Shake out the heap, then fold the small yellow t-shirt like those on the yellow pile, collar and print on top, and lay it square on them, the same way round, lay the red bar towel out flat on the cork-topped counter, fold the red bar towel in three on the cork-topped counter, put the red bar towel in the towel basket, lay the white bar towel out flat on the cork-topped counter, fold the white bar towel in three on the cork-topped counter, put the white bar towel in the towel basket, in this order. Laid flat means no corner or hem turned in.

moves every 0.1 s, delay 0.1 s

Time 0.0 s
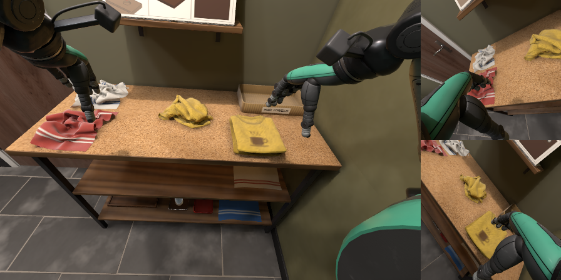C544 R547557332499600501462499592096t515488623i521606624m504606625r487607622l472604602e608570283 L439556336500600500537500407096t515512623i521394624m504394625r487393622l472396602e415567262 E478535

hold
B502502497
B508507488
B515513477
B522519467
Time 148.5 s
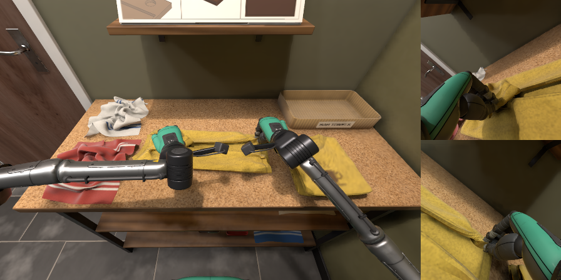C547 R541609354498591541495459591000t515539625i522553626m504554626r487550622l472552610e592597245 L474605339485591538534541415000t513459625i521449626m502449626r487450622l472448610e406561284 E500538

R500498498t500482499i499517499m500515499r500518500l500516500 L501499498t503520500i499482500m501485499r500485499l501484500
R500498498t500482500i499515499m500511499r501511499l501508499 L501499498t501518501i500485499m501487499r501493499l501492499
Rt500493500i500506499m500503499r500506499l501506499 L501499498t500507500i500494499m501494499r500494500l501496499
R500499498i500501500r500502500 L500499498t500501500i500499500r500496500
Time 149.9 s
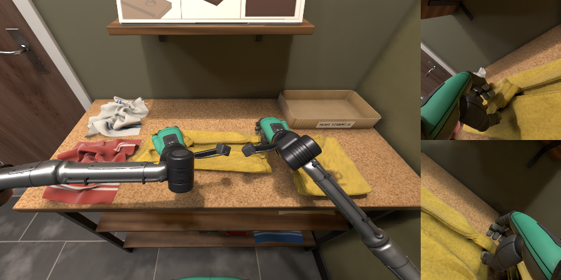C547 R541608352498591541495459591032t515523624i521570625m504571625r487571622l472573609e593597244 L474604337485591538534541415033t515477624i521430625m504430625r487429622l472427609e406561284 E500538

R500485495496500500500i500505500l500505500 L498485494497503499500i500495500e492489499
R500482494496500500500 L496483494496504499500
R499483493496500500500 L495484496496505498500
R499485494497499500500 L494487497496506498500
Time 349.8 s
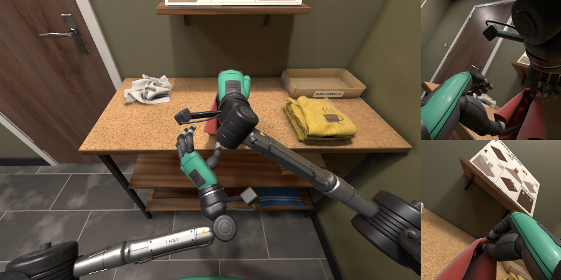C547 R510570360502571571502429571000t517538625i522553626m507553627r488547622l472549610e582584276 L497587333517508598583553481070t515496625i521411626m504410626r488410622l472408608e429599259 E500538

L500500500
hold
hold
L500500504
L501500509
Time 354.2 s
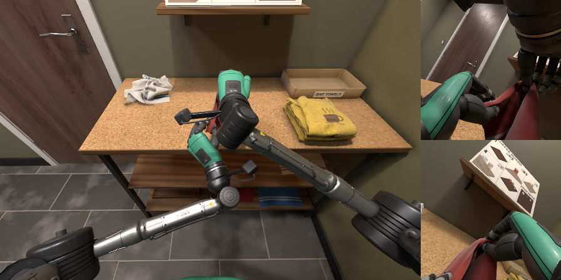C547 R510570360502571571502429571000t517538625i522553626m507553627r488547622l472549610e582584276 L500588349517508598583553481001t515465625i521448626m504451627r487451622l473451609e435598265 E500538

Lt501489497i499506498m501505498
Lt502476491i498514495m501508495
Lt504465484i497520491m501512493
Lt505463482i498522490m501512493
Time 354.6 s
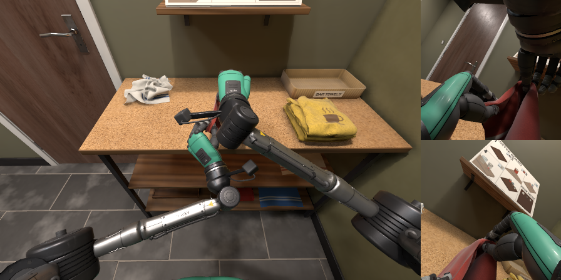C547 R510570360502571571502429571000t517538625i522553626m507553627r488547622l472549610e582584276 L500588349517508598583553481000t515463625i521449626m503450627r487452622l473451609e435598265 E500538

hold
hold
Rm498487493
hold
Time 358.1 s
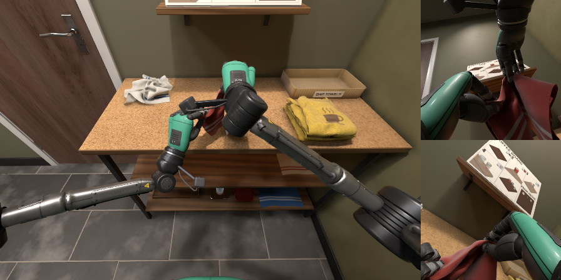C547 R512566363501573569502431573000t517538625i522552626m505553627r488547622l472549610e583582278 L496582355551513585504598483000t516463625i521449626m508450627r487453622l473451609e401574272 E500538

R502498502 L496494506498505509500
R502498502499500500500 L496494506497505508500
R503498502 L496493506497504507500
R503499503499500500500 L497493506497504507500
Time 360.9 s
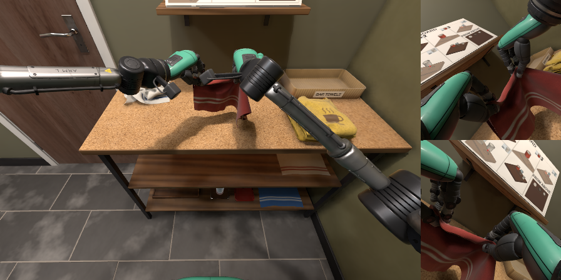C547 R519567377499581559500441581000t517538625i522552626m505553626r488547622l472549610e584576282 L495568376543577548449564443000t517463625i521449626m508451627r487453622l473451609e402524285 E500538

hold
hold
hold
hold
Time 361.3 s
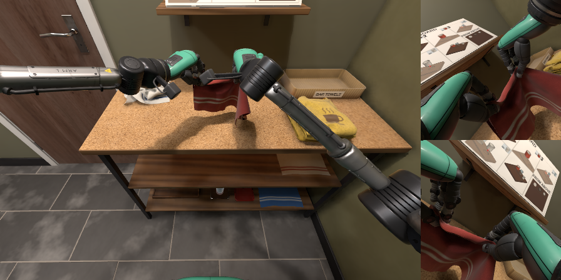C547 R519567377499581559500441581000t517538625i522552626m505553626r488547622l472549610e584576282 L495568376543577548449564443000t517463625i521449626m508451627r487453622l473451609e402524285 E500538

hold
hold
hold
hold
R499504500500498500500 L497504500
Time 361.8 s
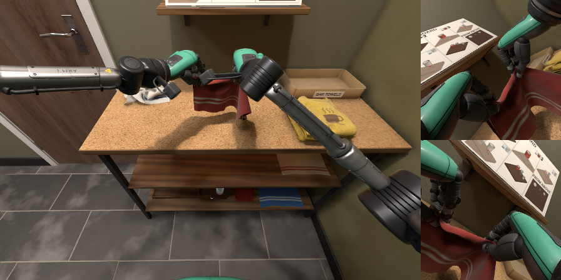C547 R519567377499581559500441581000t517538625i522552626m505553626r488547622l472549610e584576282 L495568376543577548449564443000t517463625i521449626m508451627r487453622l473451609e402524285 E500538

R496509501500494500500 L494509501500499500500
R493514501500491500500 L491513501499498501500
R491517501500490500500 L488515501499498501500
R489517501500491500500 L486516501
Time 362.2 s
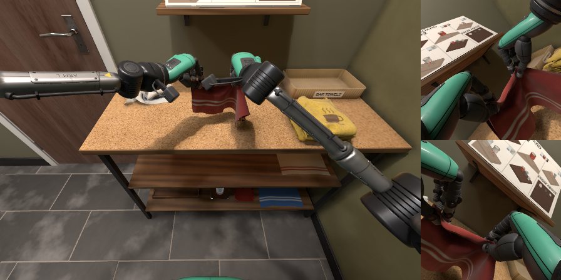C547 R517570377495581558493441581000t517538625i522552626m505553626r488547622l472549610e585577281 L493571377542577548449564442000t517463625i521449626m508451627r487453622l473451609e401526285 E500538

R487515500500493500500 L485515500500499500500
R484514499500495500500 L482514499499499501500
R483513499500496500500 L481512498
R482512498500496499500 L480512498
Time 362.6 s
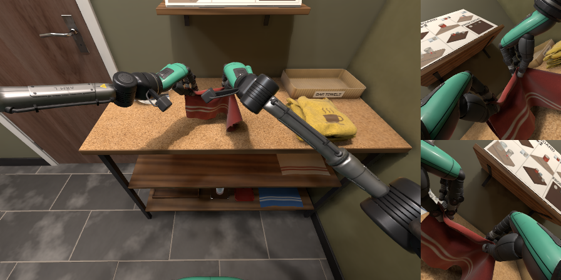C547 R510578377488581557484442580000t517538625i522552626m505553626r488547622l472549610e584579280 L486578377540578548450562440000t517463625i521449626m508451627r487453622l473451609e396533282 E500538

R481511497500497499500e492502503 L480512497
R482511496499498500500 L480511496
R482511495 L480511495499500501500
R484512493499499500500 L482512494
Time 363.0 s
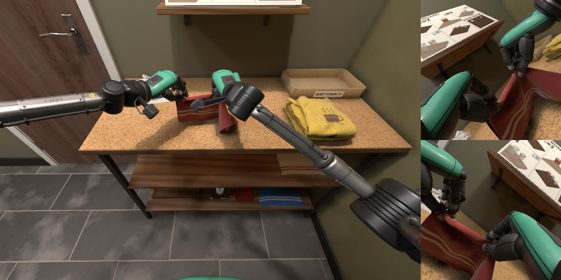C547 R503582376486582556481442579000t517538625i522552626m505553626r488547622l472549610e581580280 L479583376540578548450562440000t517463625i521449626m508451627r487453622l473451609e393537278 E500538

R486513491 L485513491
R488513489499501499500 L486513489499500501500
R488513487 L487514487
R489513486499501500500 L488514485
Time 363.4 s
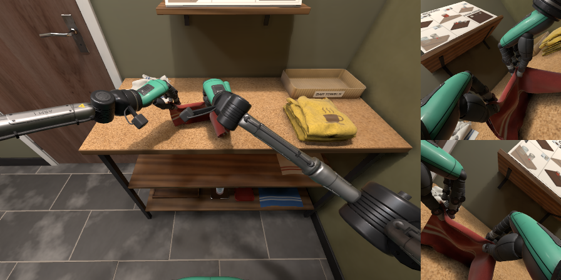C547 R496587373486582555480443580000t517538625i522552626m505553626r488547622l472549610e577583280 L472588372539579546449561439000t518463625i521449626m508451627r487453622l473451609e389541274 E500538

R490514484499502500500 L489514484499500501500
R491514484498502499500 L490514485
R492513485498502499500 L490514485499500501500
R492513485498502499500 L491514484499500502500
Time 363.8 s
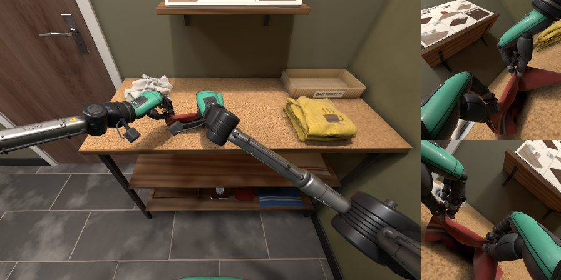C547 R492593367488583554482445582000t517538625i522552626m505553626r488547622l472549610e574587277 L467594366538580546449560438000t518463625i521449626m508451627r487453622l473451609e385545268 E500538

R492513484499503499500 L491513484499500502500
R493513484499503500500e495506494 L492513484498500501500
R493513484498503500500 L492513484498500501500
R494513483497504499500 L493513483499500502500
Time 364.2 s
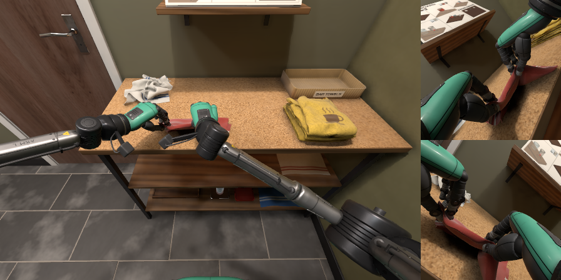C547 R488599360490585552485447583000t517538625i522552626m505553626r488547622l472549610e571590274 L464600359537582544448557437000t518463625i521449626m508451627r487453622l473451609e382547263 E500538

R495513482497504499500 L494513482499500502500
R495512482498504499500 L495512482498500502500
R496511483498504500500 L495511482498500502500
R497511482497504500500 L496511482498500502500
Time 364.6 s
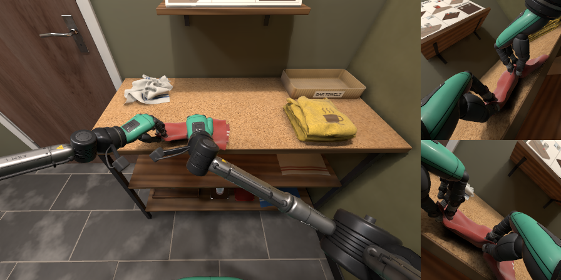C547 R486605351494587549490450586000t517538625i522552626m505553626r488547622l472549610e567594270 L462606351535584541446554436000t518463625i521449626m508451627r487453622l473451609e379548257 E500538

R498511482497504499500 L497511482498500502500
R498509485497503499500 L497509485498500502500
R499505490498502500500 L498507489498500502500
R500503495 L499504494
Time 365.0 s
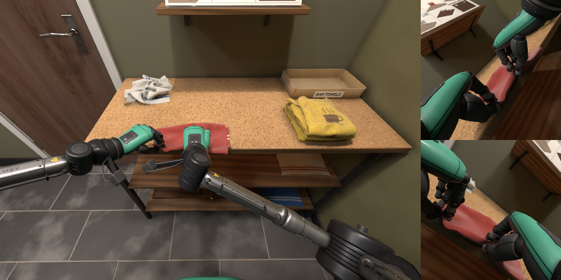C547 R485609345497589546494453588000t517538625i522552626m505553626r488547622l472549610e565596267 L460610345533586539445551434000t518463625i521449626m508451627r487453622l473451609e378547254 E500538

hold
hold
hold
R501502499504500499500t502533484i498482492m500491495r499503500l500502500e504499500
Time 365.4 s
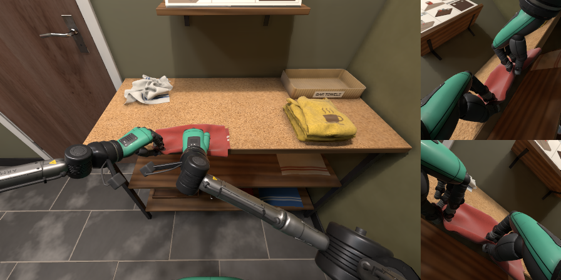C547 R485610344497589546495454589000t517538625i522552626m505553626r488547622l472549610e565597267 L460611343532586539444550434000t518463625i521449626m508451627r487453622l473451609e378546254 E500538

R502504499509500500500t500511495i499500499m499505499r499510501l498511502e507501497 L499501500
R502506500513501500500t499485499i501520500m499517500r499525501l498523501e506503494
R502506501516502500500t499474500i502524500m500522500r500528500l501529499e504504493
R502505502516502500500t499471500i501522499m501517499r501518499e503503494
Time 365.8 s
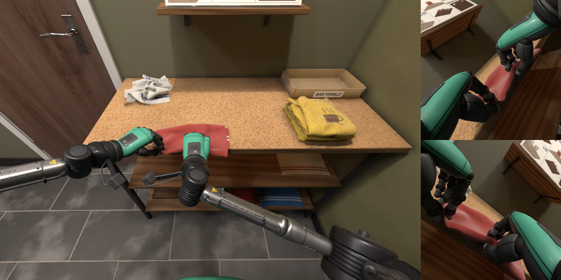C547 R485612344498579561497439579025t515528625i521568627m504568626r487570623l470571611e567598264 L460611343532586539444550434000t518463625i521449626m508451627r487453622l473451609e378546254 E500538

R503506502514502500500t500485500i500512499m500513499r501509499l502510499e502503495
R506506502511502500500r501505499l501504499e503501496
R511506503508502500500t500501500m500504500e507500497
R517504504t500501500r500502500l500501500
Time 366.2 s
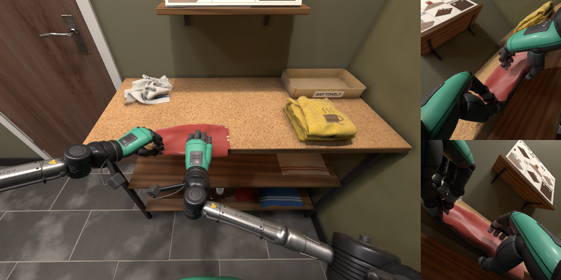C547 R487613345499569573499427569052t515513624i521580626m504580625r488579622l472582609e568599263 L460611343532586539444550434000t518463625i521449626m508451627r487453622l473451609e378546254 E500538

R521503504
R524502503
R526502501
R524501500501500500500
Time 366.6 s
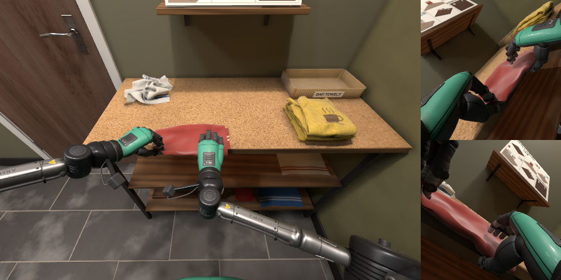C547 R497615347500567574499426567051t515514624i521580626m504580625r488581622l472583609e575598261 L460611343532587539444550434000t518463625i521449626m508451627r487453622l473451609e378546254 E500538

R521501500
R516503500499500500500e514495498
R511505500498500500500e510496500
R506505500498500500500
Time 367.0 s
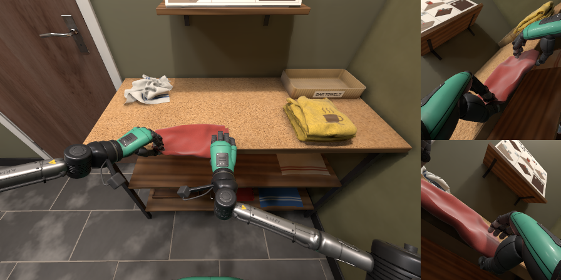C547 R505616347500568574499426568051t515514624i521580626m504580625r488581622l472583609e584595259 L460611343532587539444550434000t518463625i521449626m508451627r487453622l473451609e378546254 E500538

R502505500498500500500
R500503500498501500500
hold
R500500500500500500500
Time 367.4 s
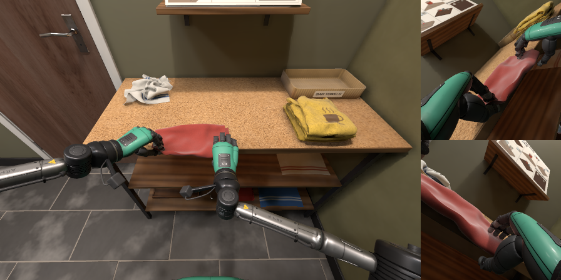C547 R506618346500570572500428570052t515514624i521580626m504580625r488581622l472583609e584596259 L460611343532587539444550434000t518463625i521449626m508451627r487453622l473451609e378546254 E500538

hold
hold
R500498500498500500500t500503500i500497500m500497500r500497500l500498500 L500501499
R500496500495500500500t500505500i500495500m500495500r500495500l500496500 L500501498e500497501
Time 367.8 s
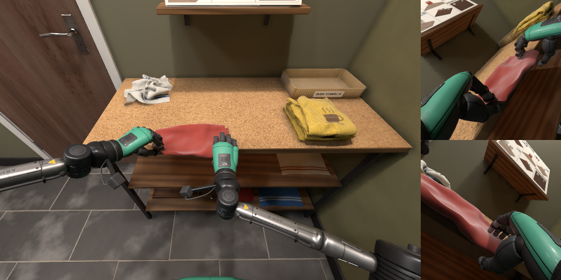C547 R506618346500570572500428570052t515514624i521580626m504580625r488580622l472583609e584595259 L460611343532587539444550434000t518463625i521449626m508451627r487453622l473451609e378546254 E500538

R499495500494500500500t500505500i500495500r500495500l500496500 L500501498
R499496499495500500500t500504500i500495500m500495500r500495500l500496500 L500501497
R500496499495500500500t500504500i500494500m500495500r500495500l500496500 L500501497
R500495499495500500500t500504500i500494500m500495500r500494500l500496500 L500500497
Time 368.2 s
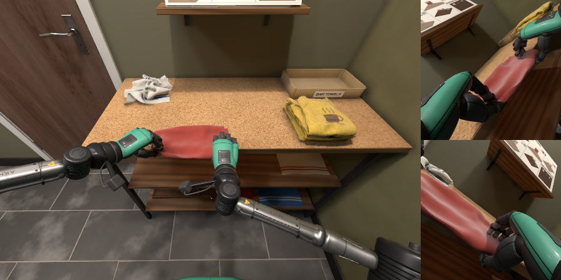C547 R506616346500575566500434575040t515519624i521574626m504575625r488574622l472577609e585595259 L460611342532587539444550434000t518463625i521449626m508451627r487453622l473451609e378545254 E500538

R500496499495500500500t500504500i500494500m500495500r500494500l500496500 L501500497
R500496499495500500500t500504500i500494500m500495500r500494500l500495500 L501500497
R500496499495500500500t500504500i500494500m500495500r500494500l500495500 L500499497
R500496499494500500500t500504500i500494500m500495500r500494500l500495500 L500499496
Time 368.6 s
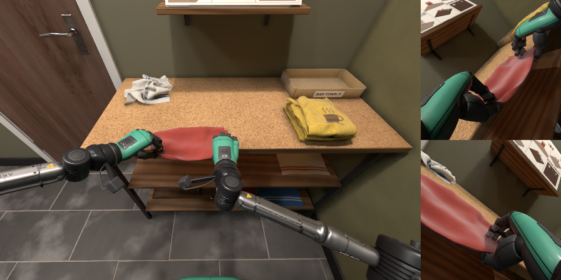C547 R506615345500580560499440580029t515524624i521567626m504569625r488567622l472572609e585594260 L460611341532587539444550434000t518463625i521449626m508451627r487453622l473451609e377545253 E500538

R500497498494500500500t500505500i500493500m500495500r500494500l501494500 L500500495
R500497498495500500500t500505500i500493500m500495500r500494500l501494500 L500500495
R500497498495500500500t499505500i500493499m500495500r500494500l500494500 L500499495
R500497497495500500500t499505500i500492499m500495500r500494500l500494500 L500500495
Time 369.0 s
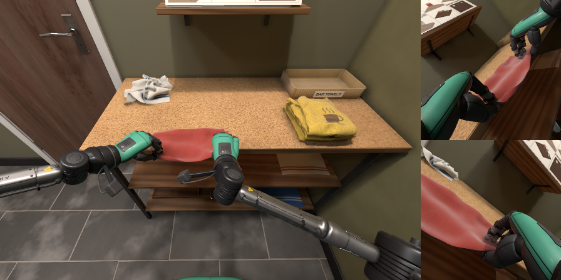C547 R506613345500584554499446584018t516529625i521560626m504563625r488559622l473564609e584594261 L460611339532587539444550434000t518463625i521449626m508451627r487453622l473451609e377545252 E500538

R500497497495500500500t500505500i500492499m500495500r500494500l500494500 L500500496
R500498498495500500500t500506500i500493500m500495500r500494500l500494500 L501500496
R500498499t500506500i500493499m500495500r500494499l500494500
Rt500507500i500491498m500494500r500494499l500494500 L500500499
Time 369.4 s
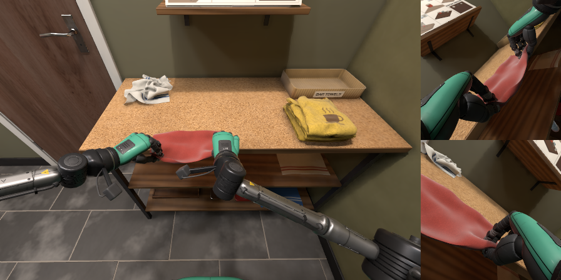C547 R506612343500588548500452588007t515534625i522555627m504557626r487552622l472557610e584594262 L460611337532587539444550434000t518463625i521449626m508451627r487453622l473451609e376545250 E500538

R500499499499500500500t500508499m500494499l500494500
Ri499496499m500494499l500495500
Rt500505498m500494499
Rt500508498i499496499m500498499
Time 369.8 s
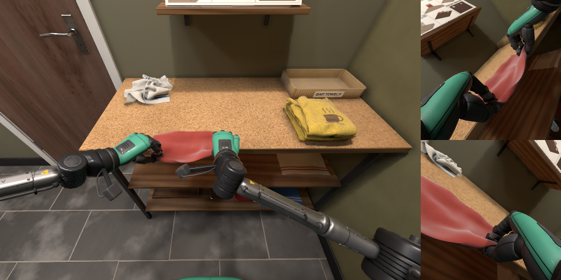C547 R506612343500588547499453588002t515534626i521552626m504552626r487547621l472549610e584594263 L460611337532587539444550434000t518463625i521449626m508451627r487453622l473451609e376545250 E500538

Rt502520494i499489496m500496497
Rt503532487i498483492m501493495
Rt505540481i497479490m501490495
hold
Rm500490495
hold
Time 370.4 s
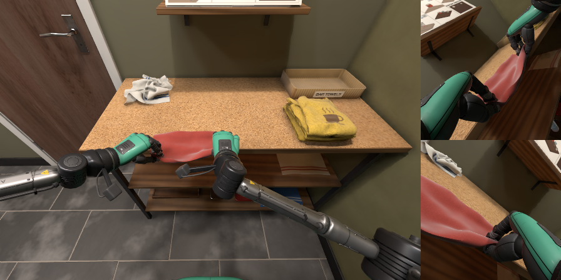C547 R506612343500588547499453588000t515537626i522551626m504553626r487547621l472549610e584594263 L460611337532587539444550434000t518463625i521449626m508451627r487453622l473451609e376545250 E500538

R500499500 L500497501
R501492500501501500500e501497504 L500490502501500499500
R501484501502501500500 L500481504502500498500
R502477502503501500500t505538481 L502471507502500498500
R504471504504501500500 L504466509503500498500
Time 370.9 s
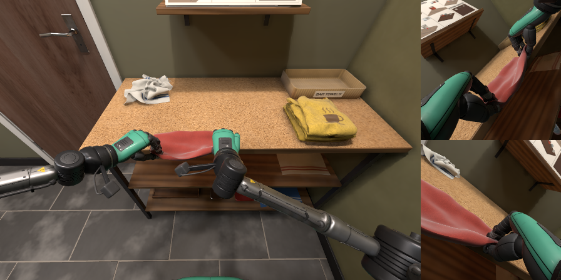C547 R506607343501587549500451587000t515537625i522552626m504552626r487547621l472549610e584592264 L460605338534585540445552434000t518463625i521449626m508451626r487453622l473451609e376542249 E500538

R507469505505501500500 L507464511504500497500
R511470507506502500500 L510466512504499496500
R515470509507502500500e509491506 L515466514504499496500
R518470511507502500500e513489506 L518467516505499497500
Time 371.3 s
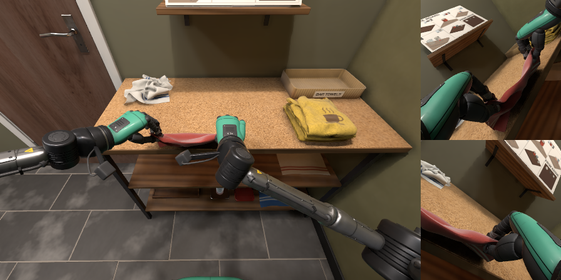C547 R509596346501584554502446584000t515537625i522552626m504553626r487547621l472549610e585591266 L463592342537582544448557437000t518463625i521449626m508451626r487453622l473451609e376539250 E500538

R521472513507502500500 L521469517505498497500
R523474514507502500500 L523472517505498496500
R525479514506502499500 L524476516505499496500e510496522
R525483514505502499500 L524481517504499497500
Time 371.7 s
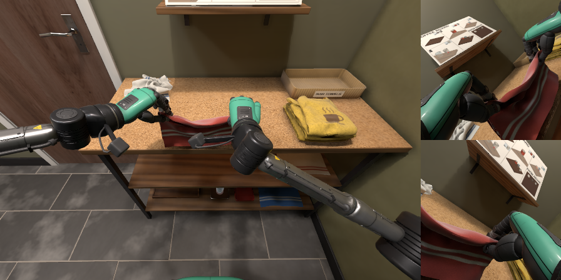C547 R520582352504577564505436577000t515537625i522552626m504553626r487547621l472549610e593585267 L473577350540576551453565440000t518463625i521449626m508451626r487453622l473451609e380535261 E500538

R526485515505502500500 L526484517503499497500
R528486516505502500500 L528486517503499497500
R530488516504503500500e516487496 L529488518503498498500
R531489517504503500500 L531488519504498498500
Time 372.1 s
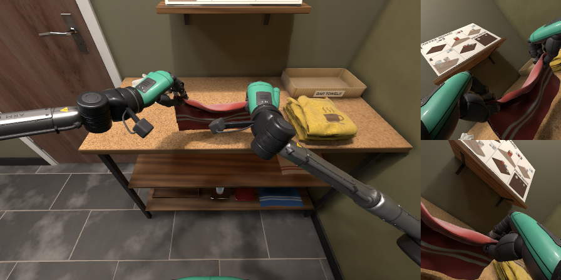C548 R531576359506573569506431572000t515537625i522552626m504553626r487547621l472549610e599581265 L485570358543572555456569443000t518463625i521449626m508452626r487453622l473451609e387534272 E500538

R533489517504503500500i497477489 L533489519504499498500
R534491517504503499500 L533492518503499498500
R534492518504503499500 L534491519e528498526
R534494519503503500500 L534493519502499499500e529498524
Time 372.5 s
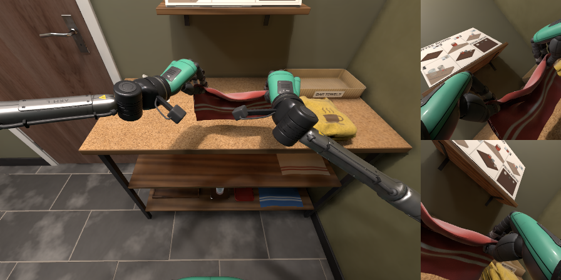C547 R544572366509569572509428568000t515537625i521552626m504553626r487547621l472549610e604578264 L497567366544569558459573445000t518463625i521449626m508452626r487453622l473451609e395535281 E500538

R535495519503503500500 L534495519503499498500e531502522
R534496518503502500500 L533496519503499498500
R533498518503502500500 L533498519502499499500
R533500518502502499500 L532500519502499499500
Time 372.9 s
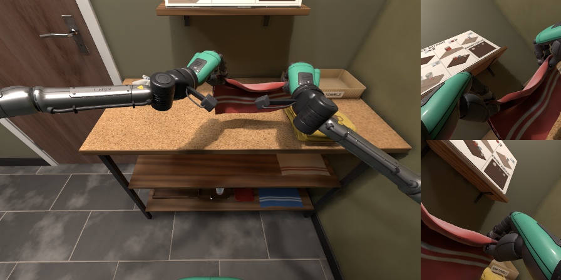C547 R561570376513566574511425565000t515537625i521552626m504553626r487547621l472549610e609573261 L514564376545566561461575447000t518463625i521449626m508452626r487453622l473451609e413536293 E500538

R533499518502502499500e507492499 L532500519502499499500
R533499518502503500500e505493501 L532501519502499499500
R533499518502503500500e503495501 L532500519502499499500
R532499518502502500500 L532499518502499499500
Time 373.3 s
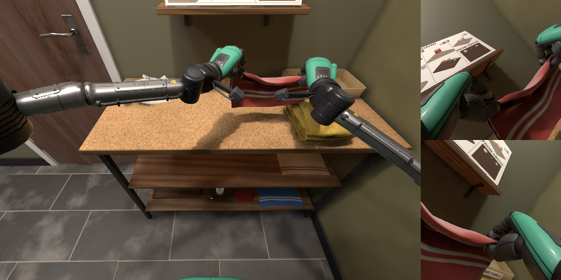C547 R575570384516564575513423562000t515538625i521552626m504553626r487547621l472549610e611570261 L529564384545564563463577448000t518463625i521449626m508452626r487453622l473451609e428539299 E500538

R533499519502502499500 L532500518e540506506
R531500518502502499500 L531500518e541505504
R525499514501502500500 L525500515501500499500e534506502
R517500510 L517500510e525505500
